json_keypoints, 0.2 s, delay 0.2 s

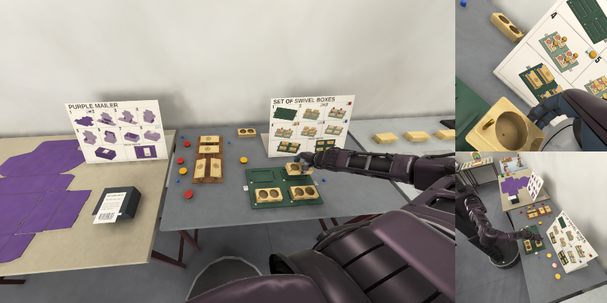R 391 -471 77, 0 0 -100, 96 -27 0, 47, tips 13 10 104, 20 69 105, 5 69 105, -9 36 47, -18 35 42. Base. Camera 124 -29 646, 62 -22 -75, -33 -94 0
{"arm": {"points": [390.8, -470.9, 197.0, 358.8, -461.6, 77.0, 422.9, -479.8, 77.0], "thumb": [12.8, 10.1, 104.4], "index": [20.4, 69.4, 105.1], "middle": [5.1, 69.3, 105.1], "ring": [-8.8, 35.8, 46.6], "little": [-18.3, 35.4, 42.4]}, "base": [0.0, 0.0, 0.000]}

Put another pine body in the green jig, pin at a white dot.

{"arm": {"points": [387.1, -474.2, 185.1, 361.7, -467.1, 65.3, 411.6, -481.0, 65.0], "thumb": [13.8, 27.5, 102.4], "index": [19.4, 61.4, 105.1], "middle": [5.1, 60.3, 104.1], "ring": [-8.5, 35.6, 46.7], "little": [-17.8, 35.0, 42.8]}}
